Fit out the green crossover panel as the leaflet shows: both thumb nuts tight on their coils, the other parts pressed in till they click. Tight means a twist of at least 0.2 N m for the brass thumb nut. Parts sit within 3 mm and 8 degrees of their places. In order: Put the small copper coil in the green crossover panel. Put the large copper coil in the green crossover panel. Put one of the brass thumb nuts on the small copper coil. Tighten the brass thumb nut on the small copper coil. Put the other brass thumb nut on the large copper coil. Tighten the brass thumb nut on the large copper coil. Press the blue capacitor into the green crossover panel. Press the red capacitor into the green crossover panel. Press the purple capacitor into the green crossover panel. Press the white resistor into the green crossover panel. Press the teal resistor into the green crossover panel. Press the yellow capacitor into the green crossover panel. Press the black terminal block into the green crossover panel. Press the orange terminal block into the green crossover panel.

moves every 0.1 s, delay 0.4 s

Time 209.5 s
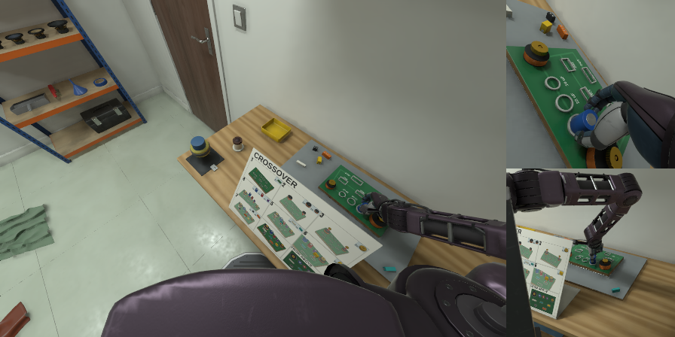C558 R609661305500600500544500590039t513513604i520565605m505565605r492535549l481534544e617563248

R482478507500480499500r500499503
R474481511500471500500
R468484514500465501500l500500501
R466487516500463500500r500500501l500500501
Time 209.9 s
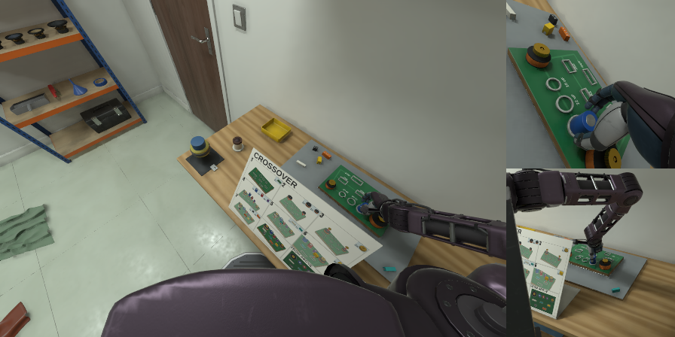C558 R608658305500600500538500592040t513513604i520565606m505566605r492534553l482534546e618561245

R463490516500462500500l500500501
R461492517500462500500l500500501
R464494516500468500500l500500501
R470495513500475500500e495492531
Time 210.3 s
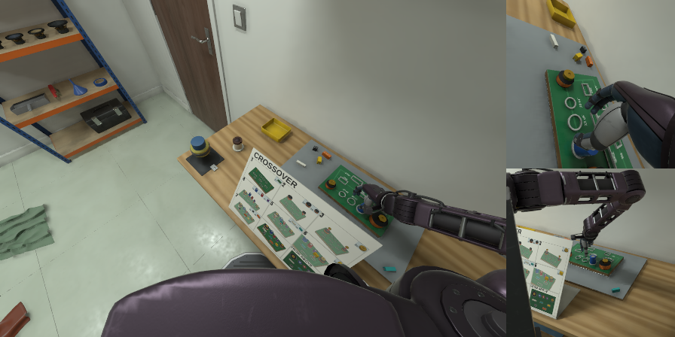C558 R597651310500600500497500600040t513513604i520565606m505566605r492533555l482533548e618560244

R474497510500479500500l501500501e493488533
R476497510500480500500e492486533
R474498511500481500500e490492531
R471498513500481499500
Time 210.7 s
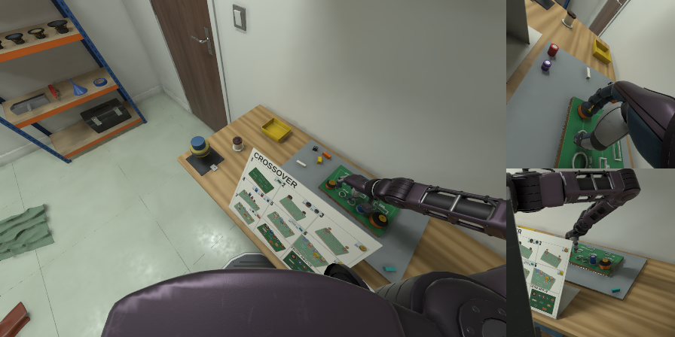C558 R584649315500600500455500590040t513513604i520565606m505566605r492533555l481533549e617559253

R468498512500481500500
R465498513500480500500
R457499516500478501500
R448500521500476500500
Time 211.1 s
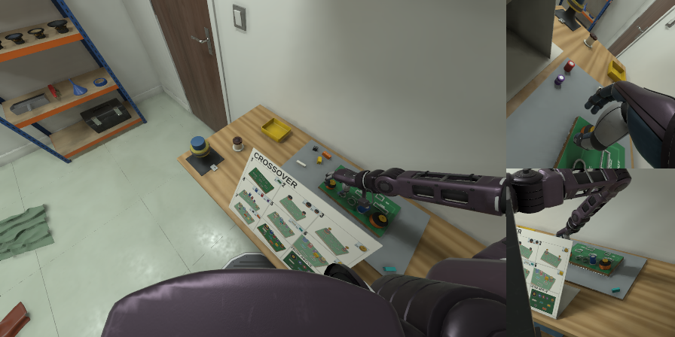C558 R575648320500600500434500576040t513513604i520565606m505566605r492533555l482533550e613555265

R442502524500478500500
R442503525500482500500
R446506523500487500500
R454509519501492500500
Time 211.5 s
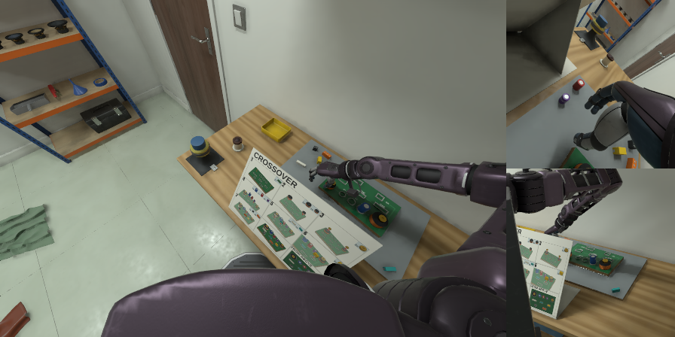C558 R559648327500600500416500554040t513513604i520565606m505566605r492533555l482533550e608561275

R466511513
R478511508
R489507504
hold
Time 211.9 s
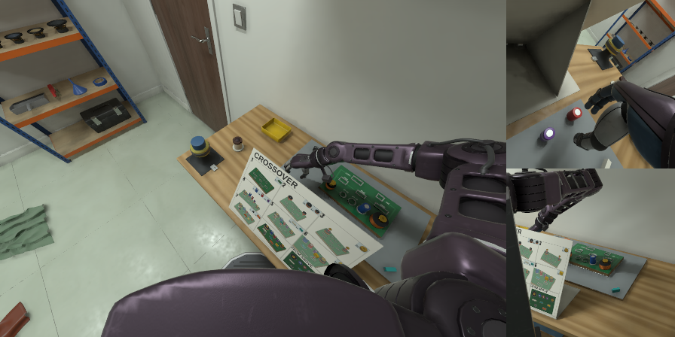C558 R539650336500600499407500536040t513513604i520565606m505566605r492533555l482533550e596566289

R499500499
R500499499500500500500
hold
R499500499
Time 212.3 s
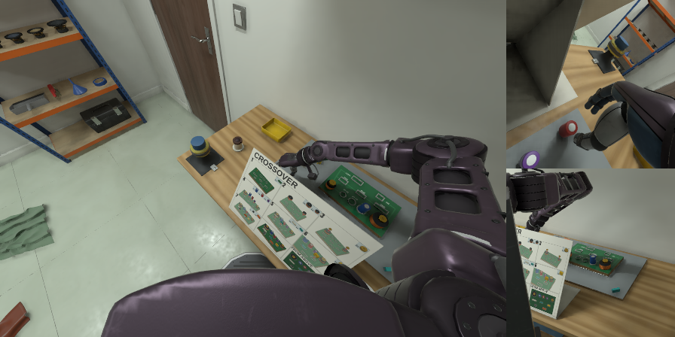C558 R533653338500600500407500536040t513513604i520565606m505566605r492533555l482533550e591569293

R499500499t500501500m500499500
R499504499
R499510499
R499517499
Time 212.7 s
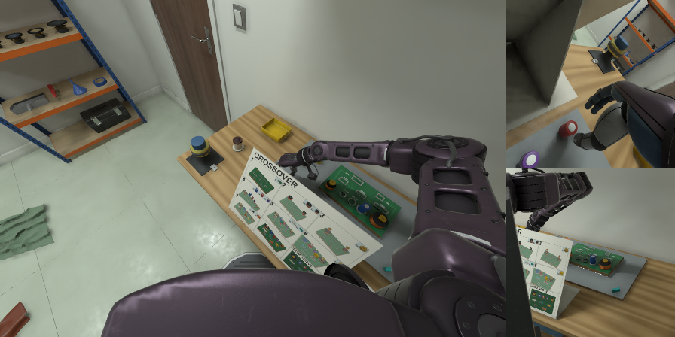C558 R534653338500600500407500536040t513513604i520565606m505566605r492533555l482533550e591569293

R499521499
R499522499
R499522499
R499519499
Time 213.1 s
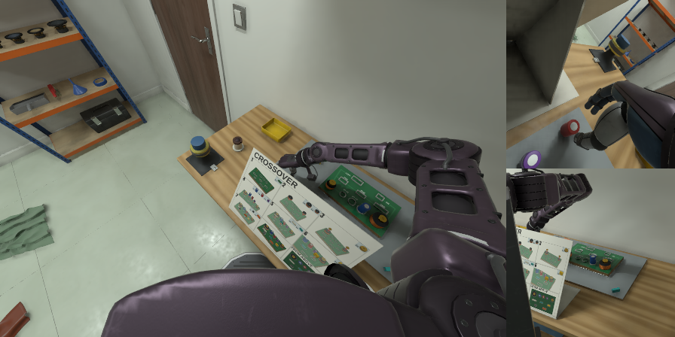C558 R534657338500600500406500535039t513513604i520565606m505565605r492533555l482533550e590572293

R499515499e494510499
R499508499
hold
hold
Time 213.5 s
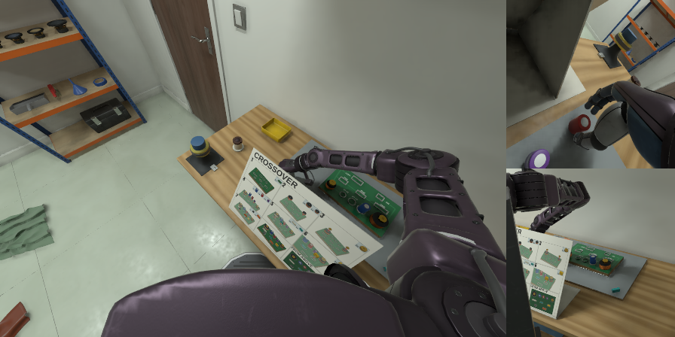C558 R534665338500600500407500536039t513514604i520565606m505565605r492533555l482533550e588580292

hold
Rt500505500i499494500m500495500
hold
Ri500494500m500495500
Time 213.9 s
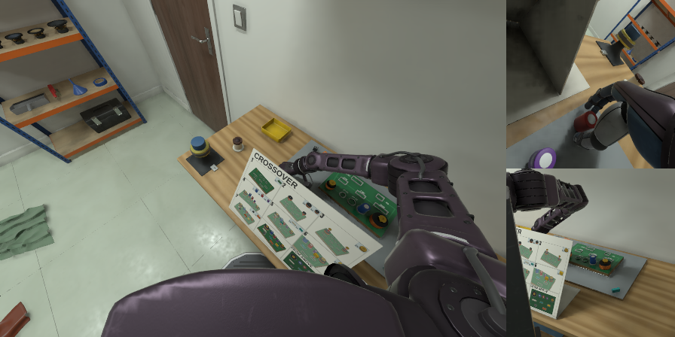C558 R534668338500600500407500536039t513514604i520565606m505565605r492533555l482533550e587581292

Rt500504500i500494500m500494500
Rt500504500i500494500m500495500
Ri500494500m500494500
Rt500504500i500493500m500494500
Rt500499500i500493500m500494500
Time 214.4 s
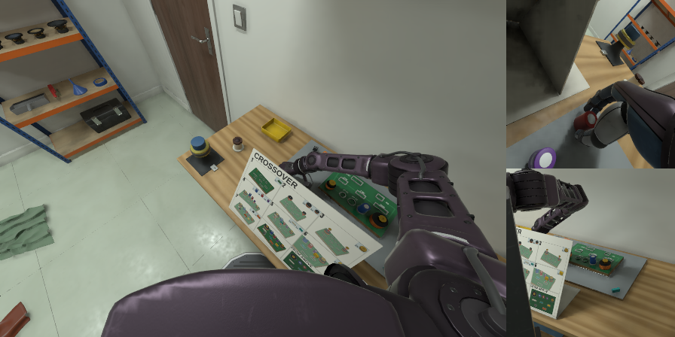C558 R534668338500600500407500536028t513518604i520558606m505559606r492533555l482533550e587581292

Rt500503499i500498499m500499499
Rt500509498i499497498m500498498r500501499l500500499
Rt501516497i499497498m500497498r500500497l500500498
R499500500t501514497i499495498m500496498
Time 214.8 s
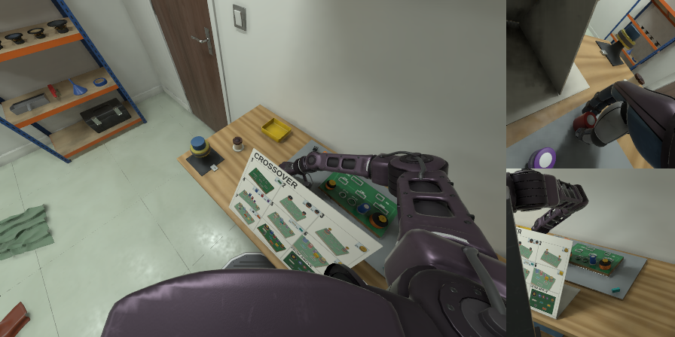C558 R534668338500600500407500536021t513520605i520552606m505553606r492533555l482533550e587581292

R499498499t502513497i499493498m500494498l501500498
R502490498500499500500r500500498l501500498
R507481496500498500500r500500498
R518475493500495500500r500500498l500500498
